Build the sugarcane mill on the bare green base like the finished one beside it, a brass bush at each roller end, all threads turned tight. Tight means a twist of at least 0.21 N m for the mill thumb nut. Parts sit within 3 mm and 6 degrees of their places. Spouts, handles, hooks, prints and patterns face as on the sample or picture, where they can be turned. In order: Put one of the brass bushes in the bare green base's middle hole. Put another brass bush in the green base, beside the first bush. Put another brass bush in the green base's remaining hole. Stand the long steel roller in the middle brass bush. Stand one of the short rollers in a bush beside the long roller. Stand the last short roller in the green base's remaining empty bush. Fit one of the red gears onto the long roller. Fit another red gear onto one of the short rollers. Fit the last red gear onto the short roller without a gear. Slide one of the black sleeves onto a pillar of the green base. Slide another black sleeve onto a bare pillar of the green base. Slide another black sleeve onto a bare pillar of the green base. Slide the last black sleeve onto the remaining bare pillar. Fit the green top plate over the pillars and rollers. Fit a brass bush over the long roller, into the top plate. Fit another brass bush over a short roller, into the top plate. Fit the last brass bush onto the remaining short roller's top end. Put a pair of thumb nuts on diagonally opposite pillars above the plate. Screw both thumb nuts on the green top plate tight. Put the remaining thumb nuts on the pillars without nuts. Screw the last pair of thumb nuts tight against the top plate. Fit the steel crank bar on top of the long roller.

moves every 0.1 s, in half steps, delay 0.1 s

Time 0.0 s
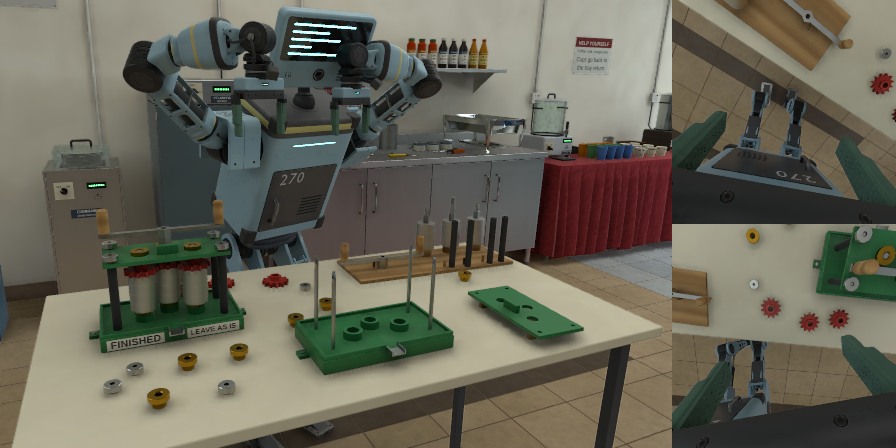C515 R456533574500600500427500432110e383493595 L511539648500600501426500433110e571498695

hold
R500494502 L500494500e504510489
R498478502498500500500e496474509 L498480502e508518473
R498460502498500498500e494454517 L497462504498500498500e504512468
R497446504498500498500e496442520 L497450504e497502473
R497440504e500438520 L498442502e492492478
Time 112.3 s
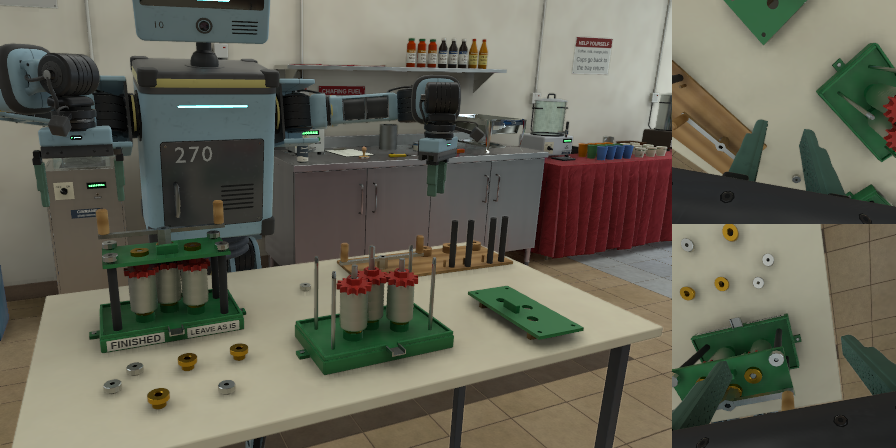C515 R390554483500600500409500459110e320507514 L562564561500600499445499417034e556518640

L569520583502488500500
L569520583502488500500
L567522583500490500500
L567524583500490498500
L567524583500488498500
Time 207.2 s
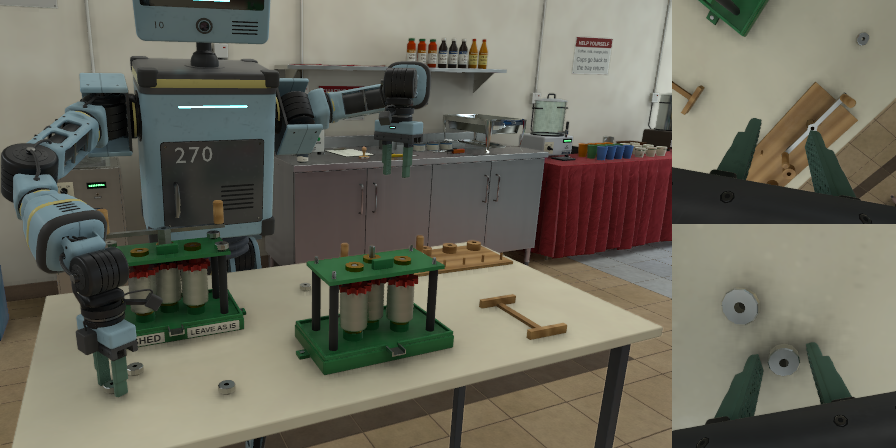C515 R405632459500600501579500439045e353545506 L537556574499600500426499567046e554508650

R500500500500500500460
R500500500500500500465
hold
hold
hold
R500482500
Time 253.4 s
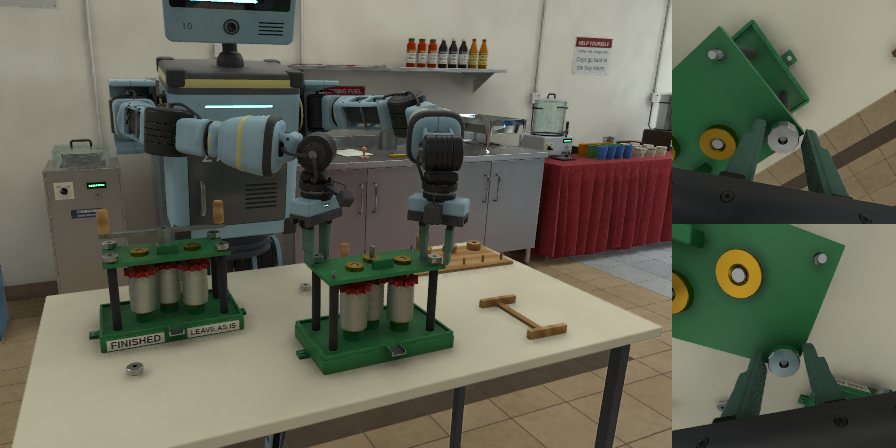C515 R492588506500600500461500408037e417525522 L551587506500600501597500475037e545517581

R500500500500388500500e502500502 L500500500498388500500
R500500500500390500500 L500500500500390500500
R500500500500390500500 L500498500500390500500
R500502500500390500500e500500498 L500500500500390498500
R500500500500390498500 L500500500500390500500
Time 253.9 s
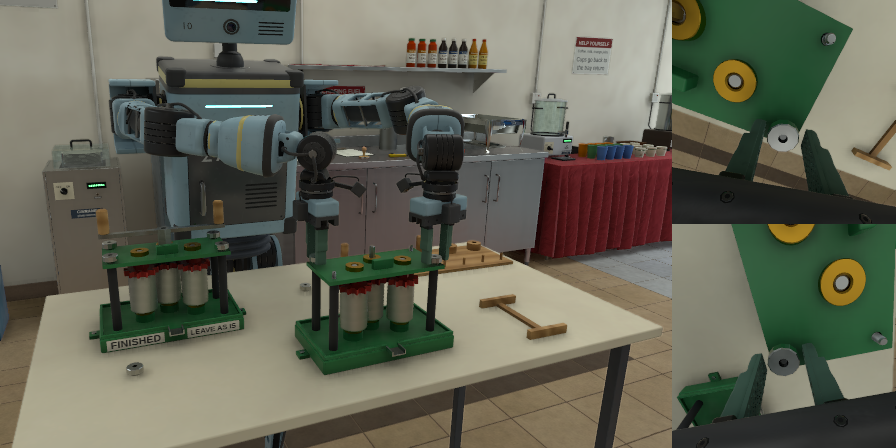C515 R492588506500600500560501420037e417525522 L551587506500600500571500571037e545516581

R500498500500388500500 L498500500500390500500
R500500500500388500500e502498502 L500500500500388500500
R502500500500390500500 L500500500500388500500
R500500500500390500500 L500500500500390500500
R500502500502390500500 L500500500500390500500e493486494
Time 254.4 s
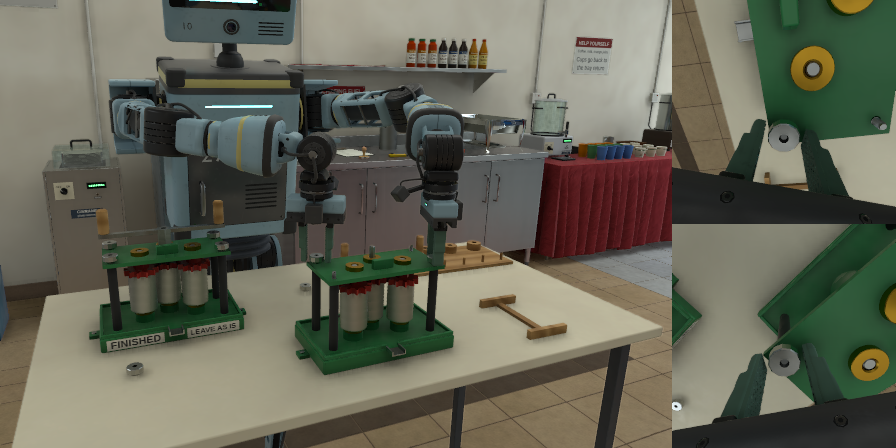C515 R493587506500600500599500512037e417526522 L551587506500600500474500596037e544515581

R500500500502390498500 L498498500500390500500
R500498500500388498500e498496498 L498498500500390500500
R498500500498396500500 L500502500500396500500
R500500500500436500500 L502500500500436500500
R500500500500478500500 L500500500500478500500
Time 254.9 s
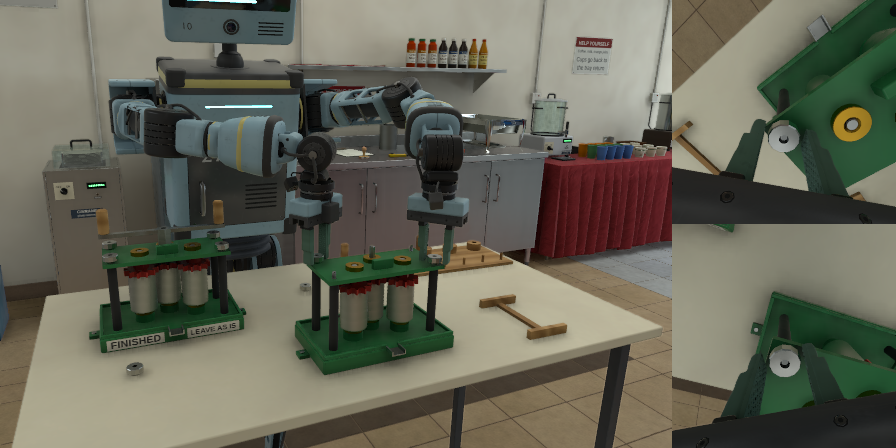C515 R492587506500600500545500589037e417526522 L550587506500600500405500532037e543512580

R500500500500496500500 L500500500
R500500500500500500463 L500500500500500500463
hold
L500500500
hold
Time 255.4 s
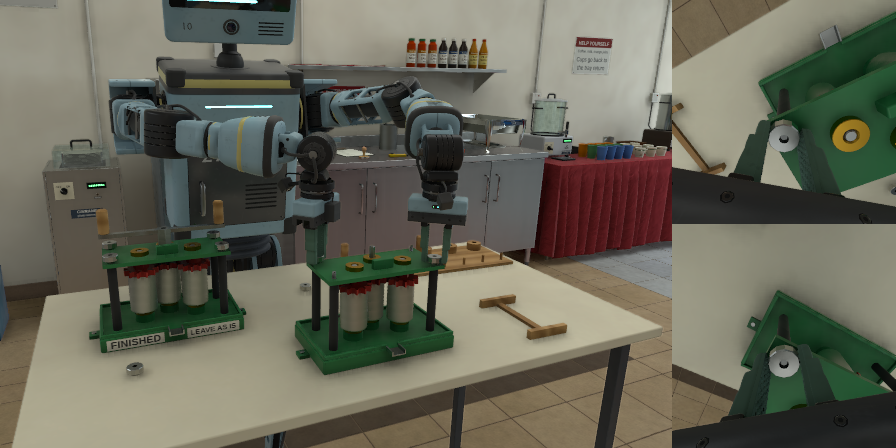C515 R492588506500600501541499591029e417526522 L550587506499600500404499528029e543512580

R500500500500508500500 L500500500500508500500
R500500500500546500500 L500500500500546500500
R500500500500588500500e500496500 L500500500500588500500
R500500500500608500500 L500500500500608500500
R500500498500610500500 L500500500500610500500
